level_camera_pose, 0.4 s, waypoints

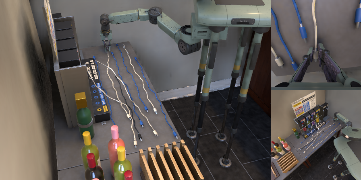R -244 1123 1929, 0 100 4, -100 0 -9, 14. Base. Camera 1924, -2 62 78, 100 3 0
R439781732500600504400500491014 B500500500

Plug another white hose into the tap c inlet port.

R437752720501592460400499496000
